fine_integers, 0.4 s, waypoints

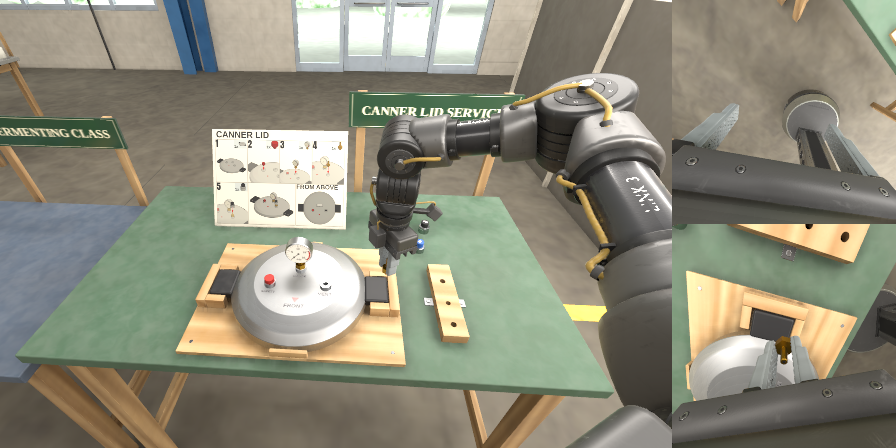R 544 -356 144, 0 0 -100, -100 1 0, 19. L 434 367 282, 0 0 -100, 0 -100 0, 110. Base. Head -25 38. Camera 129 -37 660, 71 -33 -62, -42 -91 0
54382,-35629,14389,22054,-22287,-6,1874,43445,36669,28201,-31406,-7,-5,11000,0,0,0,-4379,6647

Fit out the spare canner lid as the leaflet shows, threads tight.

59439,-26136,14180,22409,-22007,35,0,43502,36641,28248,-31416,-7,-5,11000,0,1,5,-4373,6647
